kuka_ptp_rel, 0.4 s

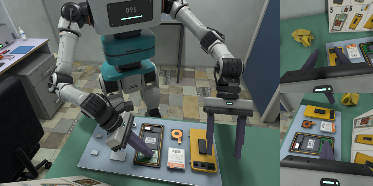R joints 41 24 -31 81 -120 75 -35, 602 -115 35, 32 52 -79, 86 -51 1, 0. L joints 62 17 -51 62 -130 62 2, 719 87 91, 54 -32 -78, -51 -86 0, 70. Torso joints 372. Base. Camera 931 -235 585, -74 24 -62, 34 94 -6

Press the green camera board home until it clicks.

R: PTP_REL {A1 1.24, A2 1.20, A3 0.31, A4 3.56, A5 0.70, A6 2.76, A7 2.83}
R: GRIP(0.5)
L: PTP_REL {A1 -0.18, A2 0.41, A3 0.01, A4 1.05, A5 -0.18, A6 0.27, A7 0.51}
